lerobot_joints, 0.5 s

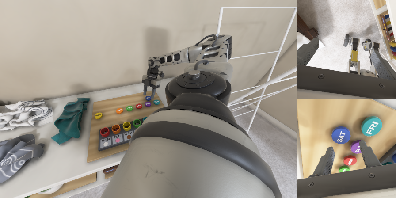R joints 74 103 -97 93 -70 66 -92, 276 -533 63, 7 26 -96, -96 27 1, 53. L joints -25 126 40 115 123 -85 44, 362 269 305, 0 0 -100, 0 -100 0, 110. Torso joints 414. Base. Head -66 43. Camera 74 -76 492, 30 -67 -68, -91 -41 0
{"right_j1.pos": 73.8, "right_j2.pos": 102.6, "right_j3.pos": -97.4, "right_j4.pos": 92.6, "right_j5.pos": -70.5, "right_j6.pos": 66.5, "right_j7.pos": -91.6, "right_grip.pos": 48, "left_j1.pos": -24.6, "left_j2.pos": 126.1, "left_j3.pos": 39.8, "left_j4.pos": 115.3, "left_j5.pos": 123.4, "left_j6.pos": -84.7, "left_j7.pos": 43.6, "left_grip.pos": 100, "t1.pos": 413.5, "forward.pos": 0.0, "left.pos": 0.0, "turn_left.pos": 0.0, "pan.pos": -66.1, "tilt.pos": 43.0}

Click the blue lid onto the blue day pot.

{"right_j1.pos": 73.6, "right_j2.pos": 101.2, "right_j3.pos": -99.2, "right_j4.pos": 89.6, "right_j5.pos": -69.8, "right_j6.pos": 64.1, "right_j7.pos": -91.4, "right_grip.pos": 48, "left_j1.pos": -24.5, "left_j2.pos": 126.1, "left_j3.pos": 39.8, "left_j4.pos": 115.1, "left_j5.pos": 123.5, "left_j6.pos": -84.8, "left_j7.pos": 43.5, "left_grip.pos": 100, "t1.pos": 412.6, "forward.pos": -0.1, "left.pos": 0.0, "turn_left.pos": 0.0, "pan.pos": -65.9, "tilt.pos": 43.0}
